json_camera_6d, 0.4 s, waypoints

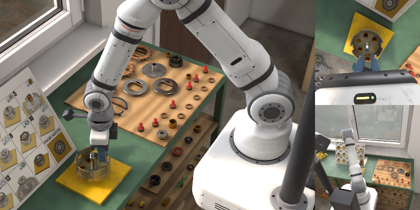R -156 141 1492, -2 75 66, 2 -66 75, 18. Base. Camera 1192, 2 -75 -66
{"arm": {"position": [-0.156, 0.141, 1.492], "rotation": [-1.000, -0.028, 0.001, 0.020, -0.660, 0.751], "gripper": 0.018}, "base": [0.000, 0.000, 0.000]}

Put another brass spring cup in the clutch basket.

{"arm": {"position": [-0.156, 0.146, 1.497], "rotation": [-1.000, -0.029, 0.000, 0.019, -0.660, 0.751], "gripper": 0.010}, "base": [0.000, 0.000, 0.000]}
